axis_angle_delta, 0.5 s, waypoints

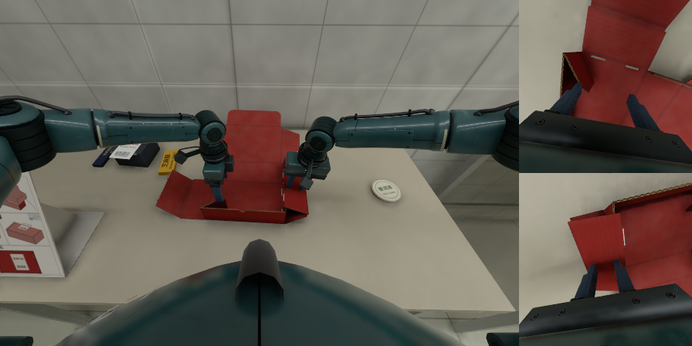R 490 -109 90, 12 13 -98, 4 99 14, 31. L 489 114 87, -1 0 -100, 100 -2 -1, 81. Base. Head 0 48. Camera 101 1 570, 67 0 -74, 0 -100 0

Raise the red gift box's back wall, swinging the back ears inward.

right position: 0.4 0.2 -0.4; rotation: -0.79 0.62 -0.02 0.2; gripper: 3.8
left position: 0.4 0.0 -0.3; rotation: -0.09 0.99 -0.12 0.4; gripper: 8.0
base: 0.1 0.0 0.0
